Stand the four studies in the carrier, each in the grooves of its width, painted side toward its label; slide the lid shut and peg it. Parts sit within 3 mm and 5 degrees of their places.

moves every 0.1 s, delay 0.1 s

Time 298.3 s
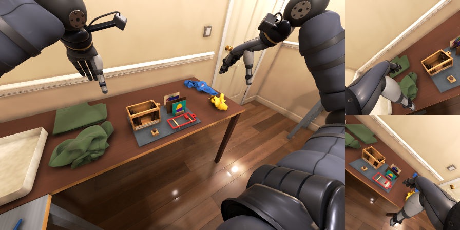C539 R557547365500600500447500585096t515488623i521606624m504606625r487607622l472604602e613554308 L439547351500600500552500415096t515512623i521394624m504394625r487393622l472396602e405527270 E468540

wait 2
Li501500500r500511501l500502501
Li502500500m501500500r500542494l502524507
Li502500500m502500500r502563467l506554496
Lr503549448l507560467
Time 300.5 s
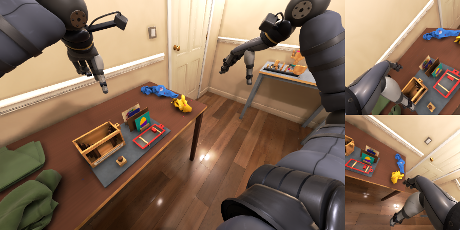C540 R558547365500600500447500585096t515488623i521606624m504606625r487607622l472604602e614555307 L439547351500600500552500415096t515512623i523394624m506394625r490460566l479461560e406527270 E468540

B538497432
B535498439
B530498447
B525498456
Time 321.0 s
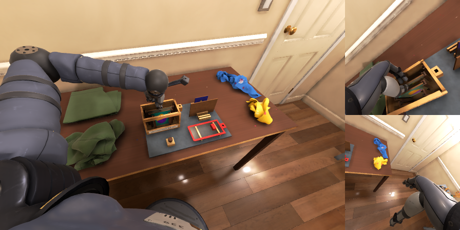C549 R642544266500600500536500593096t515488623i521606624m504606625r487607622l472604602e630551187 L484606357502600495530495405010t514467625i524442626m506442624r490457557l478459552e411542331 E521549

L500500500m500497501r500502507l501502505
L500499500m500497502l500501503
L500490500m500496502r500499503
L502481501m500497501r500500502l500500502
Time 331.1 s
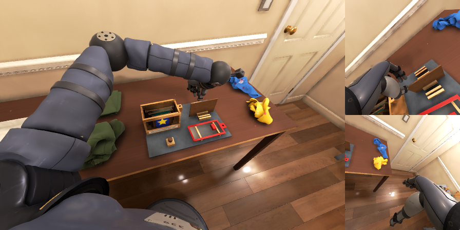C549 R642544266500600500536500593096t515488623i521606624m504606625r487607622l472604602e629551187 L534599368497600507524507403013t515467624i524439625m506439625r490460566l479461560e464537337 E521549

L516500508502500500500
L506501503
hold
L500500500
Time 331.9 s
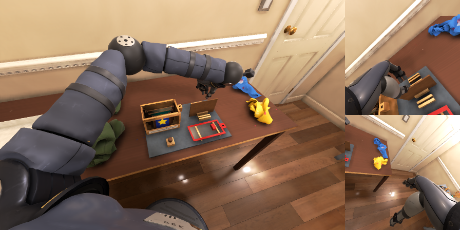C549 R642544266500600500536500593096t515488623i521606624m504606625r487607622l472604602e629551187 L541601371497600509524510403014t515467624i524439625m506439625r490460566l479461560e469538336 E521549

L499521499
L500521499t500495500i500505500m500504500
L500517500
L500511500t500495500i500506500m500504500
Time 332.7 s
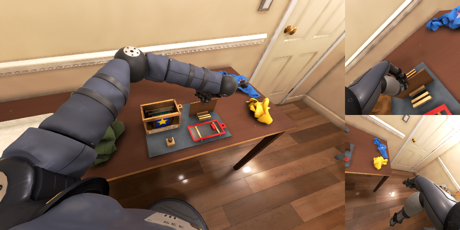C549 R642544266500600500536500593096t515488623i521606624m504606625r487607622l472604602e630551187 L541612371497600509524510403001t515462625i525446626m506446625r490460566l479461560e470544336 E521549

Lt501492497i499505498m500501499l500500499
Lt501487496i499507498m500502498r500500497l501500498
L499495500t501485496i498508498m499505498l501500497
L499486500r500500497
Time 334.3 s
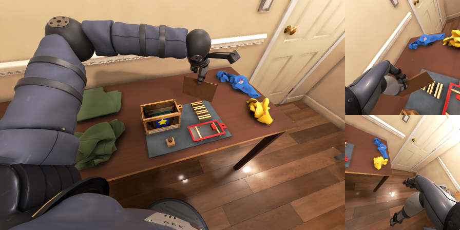C549 R642544266500600500536500593096t515488623i521606624m504606625r487607622l472604602e629551187 L528579369503599510459510409000t514461625i524447626m506445625r490459557l478459551e438529336 E521549

L478501496499534500500e455513491
L478500496499534500500
L478500497500534500500
L478501497500534500500
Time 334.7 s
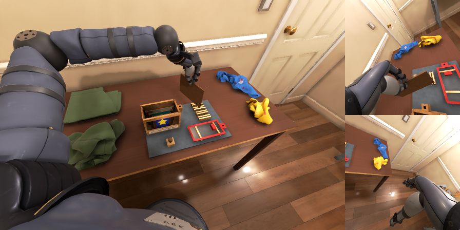C549 R642544266500600500536500593096t515488623i521606624m504606625r487607622l472604602e630551187 L518579367508600506416510446000t514461625i524447626m506445625r490457556l478458551e415536332 E521549

L478501497500534500500
L478500497500534500500
L479500496500534500500
L479501496500534500500
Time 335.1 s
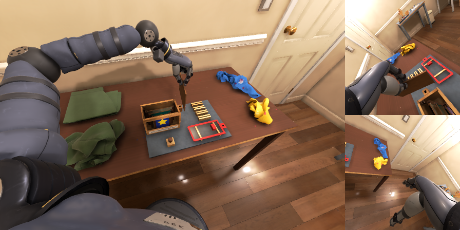C549 R642544266500600500536500593096t515488623i521606624m504606625r487607622l472604602e630551187 L509579366510599502401510488000t514461625i524447626m506445625r490457556l478458550e410542330 E521549

L479501496500534500500e506508504
L479501496500535501500e511504506
L479500496500535501500e514504507
L479500496500534501500e518503509
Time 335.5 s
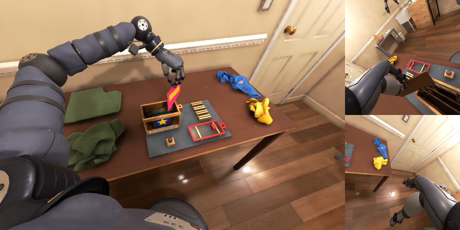C549 R642544266500600500536500593096t515488623i521606624m504606625r487607622l472604602e630551187 L498579364510599497411510544000t514461625i524447626m506445625r490457556l478458550e413547332 E521549

L479501496500534501500e518502508
L480501496500534501500e521500509
L480500496500534501500t503487496i499506498m499506497e519498507
L479500496500534502500
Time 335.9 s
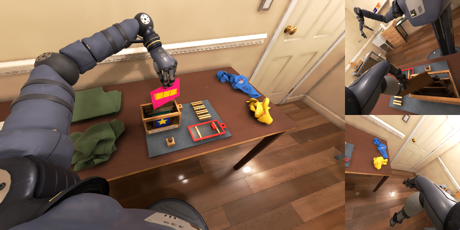C549 R642544266500600500536500593096t515488623i521606624m504606625r487607622l472604602e629551187 L489579362507599492444511582000t514461625i524447626m506445625r490457556l478458550e420548335 E521549

L482501496500530502500
L486501497500523501500e511497503
L491500499500515501500e508493502
hold
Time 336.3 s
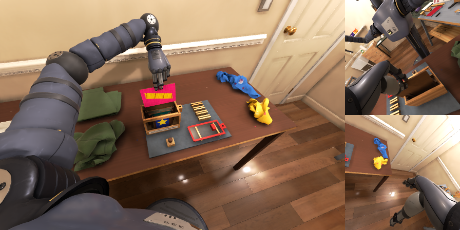C549 R642544266500600500536500593096t515488623i521606624m504606625r487607622l472604602e629551187 L483579361504599490476510596000t515460625i524447626m506445625r490457556l478458550e425546336 E521549

hold
hold
hold
L499503500501498501500
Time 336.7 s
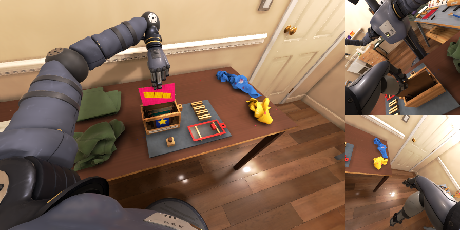C549 R642544266500600500536500593096t515488623i521606624m504606625r487607622l472604602e630551187 L483579361503599490476510597000t515460625i524447626m506445625r490457556l478458550e425545336 E521549

L499507500501496501500
L499508500501496501500
L499507501501496500500
L499504501501497500500
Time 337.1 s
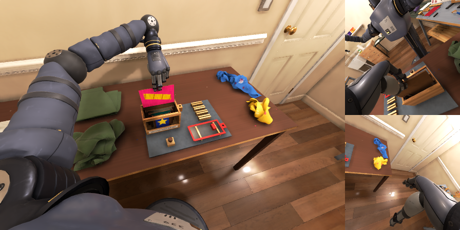C549 R642544266500600500536500593096t515488623i521606624m504606625r487607622l472604602e630551187 L482582361502600492471508595000t515460625i524447626m506445625r490457556l478458550e423547336 E521549

hold
hold
L500504500
L500509500
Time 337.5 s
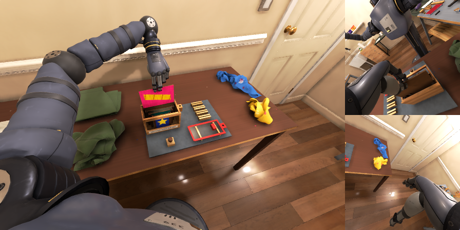C549 R642544266500600500536500593096t515488623i521606624m504606625r487607622l472604602e629551187 L482583361502600493470508595000t515460625i524447626m506445625r490457556l478458550e423547336 E521549

L500510500
L500508500
hold
L500501499
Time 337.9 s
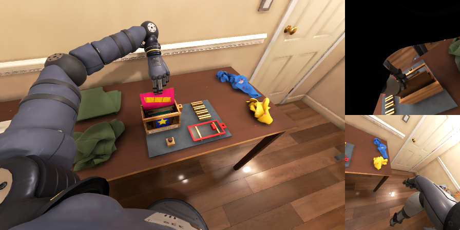C549 R642544266500600500536500593096t515488623i521606624m504606625r487607622l472604602e630551187 L482587361502600492470508595000t515460625i524447626m506445625r490457556l478458550e422549336 E521549

hold
hold
L501508501500500501500
L502517501500500502500
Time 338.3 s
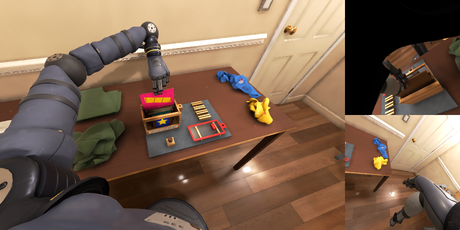C549 R642544266500600500536500593096t515488623i521606624m504606625r487607622l472604602e630551187 L482588361502600493470508595000t515460625i524447626m506445625r490457556l478458550e423549336 E521549

L502525500504501503500e501505501
L501529499508501504500e495504499
L500527498509500503500e494505498
L500521498507500502500t502490497i499505498m500504498e494504498
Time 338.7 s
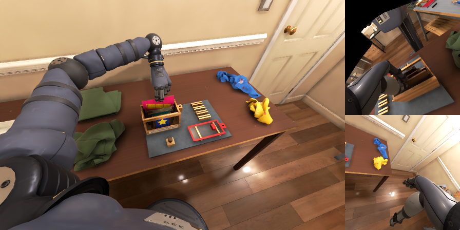C549 R642544266500600500536500593096t515488623i521606624m504606625r487607622l472604602e629551187 L483599361497600500470499596000t515461625i524447626m506446625r490457556l478458550e422552336 E521549

L500512499504500501500t501497499i500502499m500501499
Lt500501500i500499500m500499500
L500500500t500502500i500498500m500498500
Lt500503500i500497500m500497500
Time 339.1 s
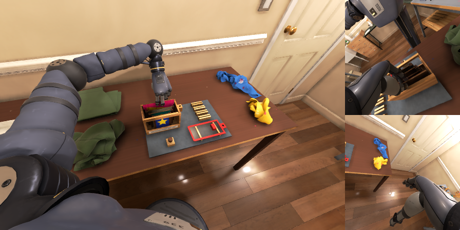C549 R642544266500600500536500593096t515488623i521606624m504606625r487607622l472604602e629551187 L483603361496600505470494595003t515463625i525445626m506444625r490457556l478458550e421553335 E521549

Lt500504500i499495500m500496500
L500500500t500504500i499494500m500496501r500502504l500502504
Lt500502499m500498500r500501503l500501503
Li500499499r500502506l501502505
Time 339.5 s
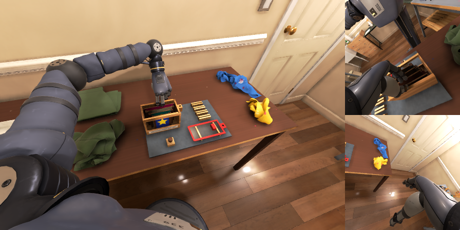C549 R642544266500600500536500593096t515488623i521606624m504606625r487607622l472604602e630551187 L483603361496600505470494595012t515467625i524439626m506440625r490458559l478460553e421553335 E521549

L500498499r500500504l501501503
L502490499500499500500r500500504
L506482499500495500500t500502500i500498500m501498500r500500502l500500502
L521484495500484500500r500500502
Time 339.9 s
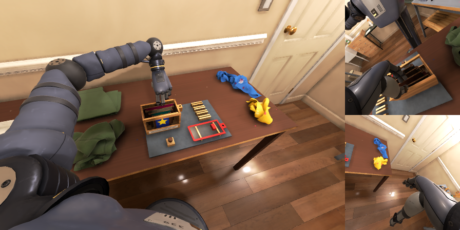C549 R642544266500600500536500593096t515488623i521606624m504606625r487607622l472604602e630551187 L484599361496600505467494594013t515467624i524439625m506440625r490459564l478461557e421551335 E521549

L536492491499473499500t500502500i500498500m500497500r500500502l500500502
L543498489499468498500e501499500
L544500490500466498500t500502500i500498500m500498500r500501501l501500502e499499500
L544500490500466498500r500501501e501497500
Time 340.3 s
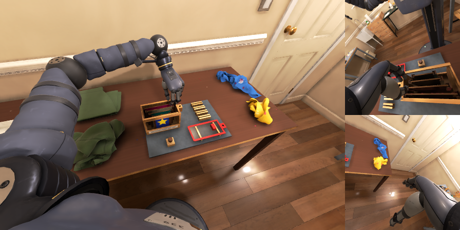C549 R642544266500600500536500593096t515488623i521606624m504606625r487607622l472604602e629551187 L501597357495600502429495570017t515469624i524437625m506436625r490459566l478461559e422551336 E521549

L544500489500466498500t500503500i500497500m500498500
L544500489500466498500
L544500489500466498500t500503500i500497500m500497500
L544501489501466498500
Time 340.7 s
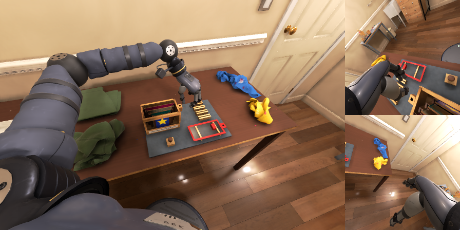C549 R642544266500600500536500593096t515488623i521606624m504606625r487607622l472604602e630551187 L521597352497600500404497526023t514472624i524434625m506434625r490460566l479461560e425548337 E521549

L544503489501467497500t500502500i500498500m500498500e521480504
L544512488501471498500
L543522488501476498500
L537532491501484499500
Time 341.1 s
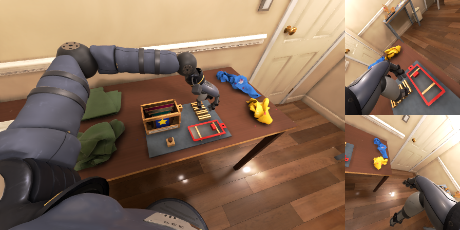C549 R642544266500600500536500593096t515488623i521606624m504606625r487607622l472604602e630551187 L538601347499600500401499487027t514474624i524432625m506432625r490460566l479461560e433542338 E521549

L530537493501492499500
L520533495501496499500
L512524497
L506512499
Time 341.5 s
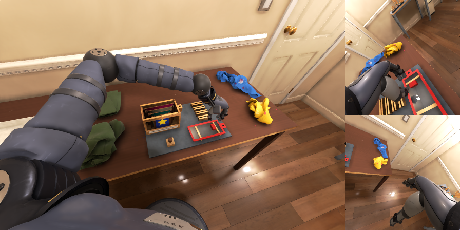C549 R642544266500600500536500593096t515488623i521606624m504606625r487607622l472604602e629551187 L550616344500600500403500475027t514474624i524432625m506432625r490460566l479461560e448548340 E521549

hold
hold
hold
L500508499e502501500
L500517499
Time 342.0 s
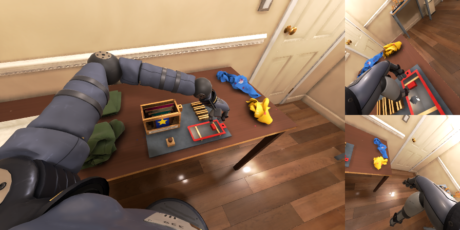C549 R642544266500600500536500593096t515488623i521606624m504606625r487607622l472604602e630551187 L550617344500600501403500475027t514474624i524432625m506432625r490460566l479461560e449549340 E521549

L500522499
L500522500t501496500i500503500m500503500
L500519500t501495500i500504500m500504500
L500514500i500504500m500504500
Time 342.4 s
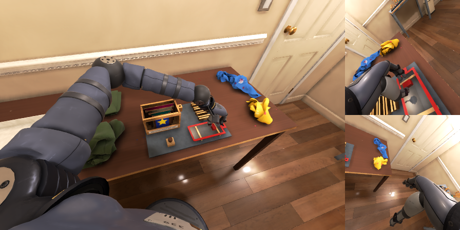C549 R642544266500600500536500593096t515488623i521606624m504606625r487607622l472604602e629551187 L550625344500600501403500475026t515473624i524433625m506433625r490460566l479461560e450553340 E521549

L500507500t500496500i500504500m500504500
Li500504500m500504500
Lt500497500i500505500m500504500
Lt500498500i500501500m500501500
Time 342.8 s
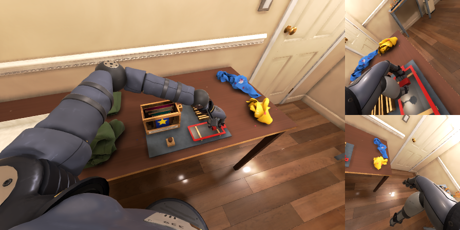C549 R642544266500600500536500593096t515488623i521606624m504606625r487607622l472604602e629551187 L551629344500600501403500475016t515469624i524438625m506438625r490460566l479461560e451556340 E521549

Lt501491498i499503499m500502499r500500498l500500498
Lt501484495i499505498m500505497r500500497
Lt502483494i499507497m500507497r500500497l501500497
Lt502483494i499509497m499509497r500500497
L500498500r500500497l501500497
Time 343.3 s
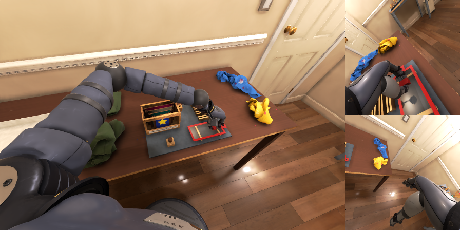C549 R642544266500600500536500593096t515488623i521606624m504606625r487607622l472604602e629551187 L551629344500600501403500475013t515467624i524439625m507439625r490460563l479461557e451556340 E521549

L500491500t501484495r500500497
L500482500r500500497l500500498
Re499500500 L498472502r500500497l500500498e496481500
L497463505e495477500
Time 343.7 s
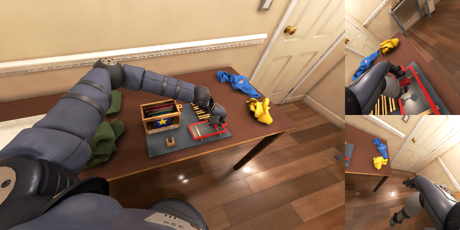C549 R642544266500600500536500593096t515488623i521606624m504606625r487607622l472604602e629551187 L550622344500600501403500475013t515467624i524439625m506439625r490460559l479461554e449551340 E521549

L495457509r500499498l500499498e490476499
L492457513e488478498
L486465523
L482474532r499499499l500499499
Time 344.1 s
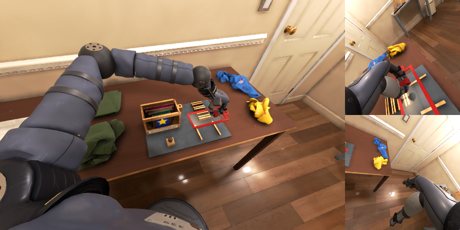C549 R642544266500600500536500593096t515488623i521606624m504606625r487607622l472604602e629551187 L548606349500600501403501475013t515467624i524439625m506439625r491459557l479460552e446543339 E521549

L479486536
L479495536500501500500
L483500529r500498499l500499499
L488501519
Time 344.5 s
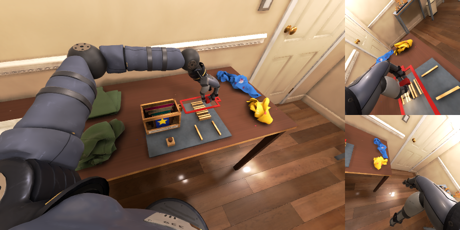C549 R642544266500600500536500593096t515488623i521606624m504606625r487607622l472604602e630551187 L538601365500600501403500476013t515467624i524439625m506439625r490458556l478459551e438544339 E521549

L495499509
hold
L500500500
hold
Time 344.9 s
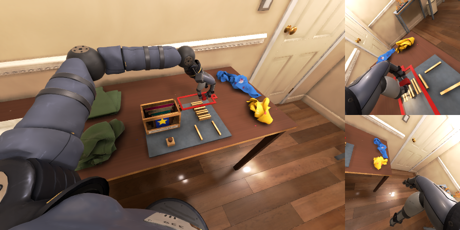C549 R642544266500600500536500593096t515488623i521606624m504606625r487607622l472604602e630551187 L537600368500600501403500476013t515467624i524439625m506439625r490457556l478458550e437545339 E521549

L499501500
L497504499501500500500
L494507498502500500500e493499499
L493507497e493498499
L493504498
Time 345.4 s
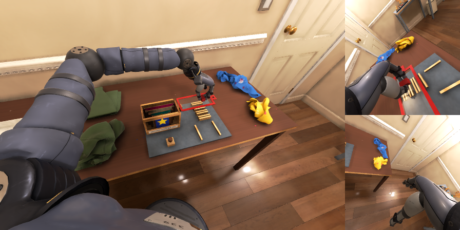C549 R642544266500600500536500593096t515488623i521606624m504606625r487607622l472604602e629551187 L535603368500600502403501476013t515467624i524439625m506439625r490457556l478458550e435545339 E521549

L493502498
L491502498500500501500
L490501497
L491500497500500501500
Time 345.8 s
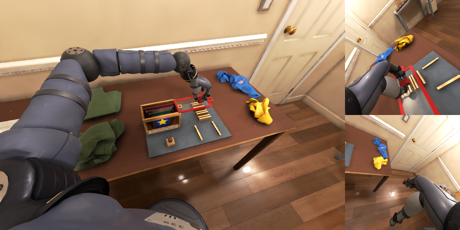C549 R642544266500600500536500593096t515488623i521606624m504606625r487607622l472604602e629551187 L532605367500600503403501476013t515467624i524439625m506439625r490457556l478458550e433546338 E521549

L494500498
hold
hold
hold
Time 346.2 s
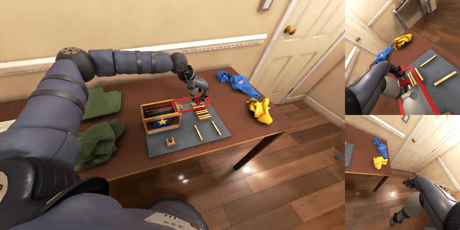C549 R642544266500600500536500593096t515488623i521606624m504606625r487607622l472604602e629551187 L530605366499600503403500476013t515467624i524439625m506439625r490457556l478458550e431546338 E521549

L494499498
L488499497
L484499496
L484500496
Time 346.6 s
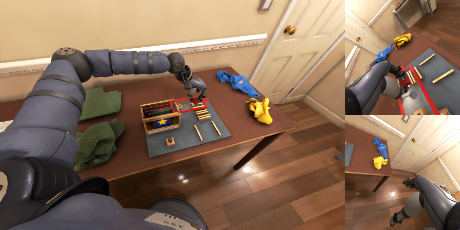C549 R642544266500600500536500593096t515488623i521606624m504606625r487607622l472604602e629551187 L525605365499600503403500476013t515467624i524439625m506439625r490457556l478458550e426546337 E521549

L485500496
L486500496t501487496i499506498m500506497
L486500496t500496499i499502499m500502499
L484500496t500501500i500499500m500499500
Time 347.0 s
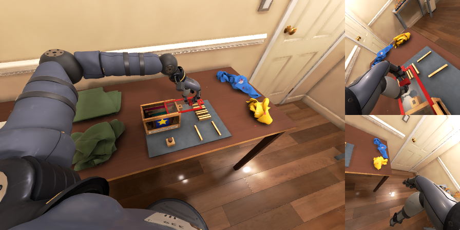C549 R642544266500600500536500593096t515488623i521606624m504606625r487607622l472604602e629551187 L520605364499600503403500476013t515467624i524439625m506439625r490457556l478458550e421546335 E521549

L481500495t500502500i500498500m500498500e483497493
L478500493t500503500i500497500m500497500
L475500493
L472500493
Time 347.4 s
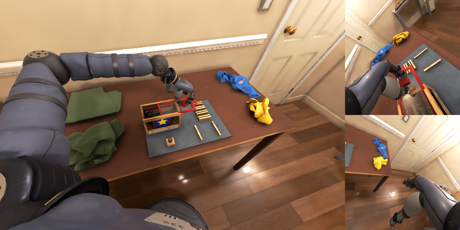C549 R642544266500600500536500593096t515488623i521606624m504606625r487607622l472604602e629551187 L510605361499600503403500476020t515471624i524435625m506435625r490457556l478458550e411546331 E521549

L472500492
L473500492
L476500493
L479500494
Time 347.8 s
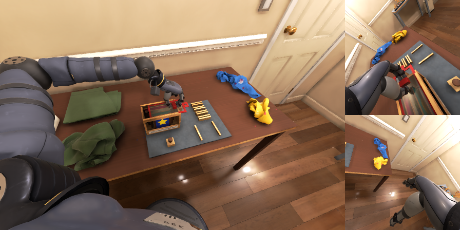C549 R642544266500600500536500593096t515488623i521606624m504606625r487607622l472604602e630551187 L498605358499600503403500476021t515471624i524435625m506435625r490457556l478458550e400547325 E521549

L484500496
L489500497
L495500498
hold
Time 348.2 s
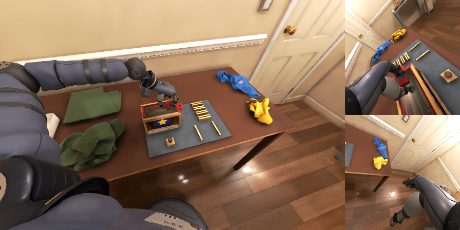C549 R642544266500600500536500593096t515488623i521606624m504606625r487607622l472604602e629551187 L493605356499600503403500476022t515471624i524434625m506434626r490457556l478458550e396548322 E521549

hold
L500489501t500503500i500498500m500498500r500502504l500502503
L502479498t500504500i500496500m500496499r500501504l500501503
L504479483499499499500r500503504l501502506e496489496
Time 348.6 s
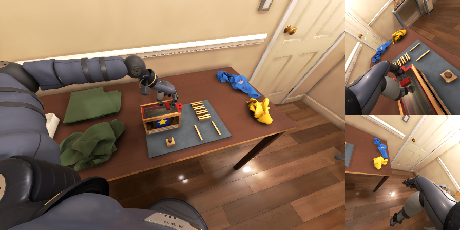C549 R642544266500600500536500593096t515488623i521606624m504606625r487607622l472604602e630551187 L493600356499600503403500476026t515473624i524432625m506432625r490458559l478459553e396546322 E521549

L505485465i500499500m500499500r500501505l501501504
L505492454l500500502
L504499449499499500500i500501500r500499503l500500502
L504512452r500500502
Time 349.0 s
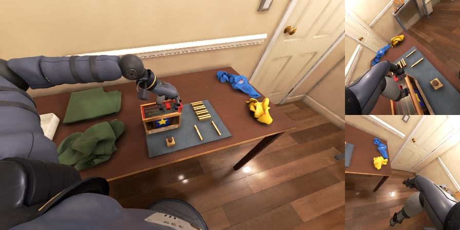C549 R642544266500600500536500593096t515488623i521606624m504606625r487607622l472604602e629551187 L495596341500600502403500475029t515475624i524431625m506431625r490460563l478460557e394544320 E521549

L504524459r500500502
L502537474498500500500l500500501
L501544489r500500501e505515505
L500539498l501500501e505512505
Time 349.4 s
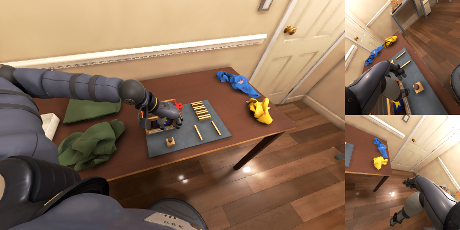C549 R642544266500600500536500593096t515488623i521606624m504606625r487607622l472604602e629551187 L496609326500600500403500474029t515475624i524431625m506431625r490460565l478460559e393548319 E521549

L500527500
L500514499
hold
hold
